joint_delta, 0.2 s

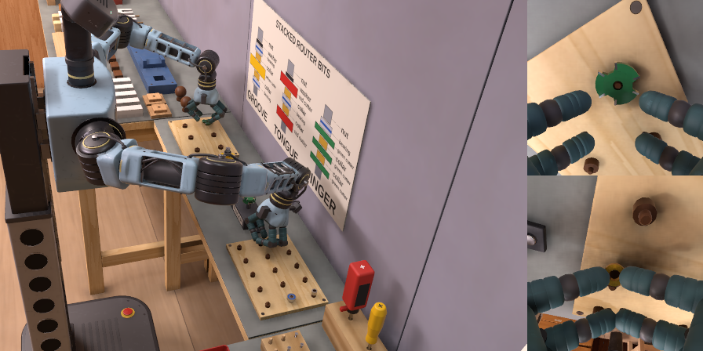R joints 101 43 -123 86 111 -82 105, 454 -261 20, -33 -3 -94, 33 -94 -8, 6, tips 19 -11 108, 19 11 109, -19 7 108, -19 -6 108. L joints 101 70 -115 99 -88 75 0, 463 373 34, 0 0 -100, 88 -47 0, 31, tips 19 24 110, 19 -24 109, -19 -23 109, -19 23 109. Torso joints 652. Base. Camera 6 -1347 1044, 31 76 -57, 94 -32 9

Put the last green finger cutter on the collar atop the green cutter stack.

R524509509520497480486494t500502499i500496498m500498499r500502499 L500500500500500500500499t500500500i500500500m500501499r500499499
